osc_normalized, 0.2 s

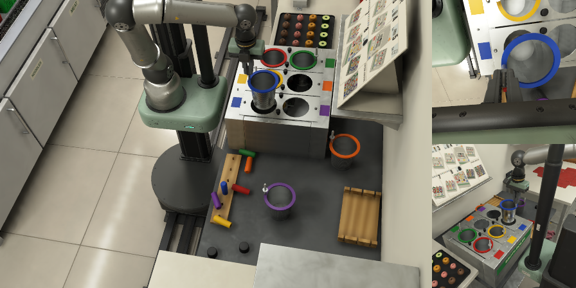R 82 352 362, 0 1 -100, 3 100 1, 7. Base. Camera 1207 606 1501, -56 -21 -80, -21 97 -11

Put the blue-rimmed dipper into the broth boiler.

[0.000, 0.000, -0.103, 0.000, 0.000, 0.000, 1.00, 0.000, 0.000, 0.000]
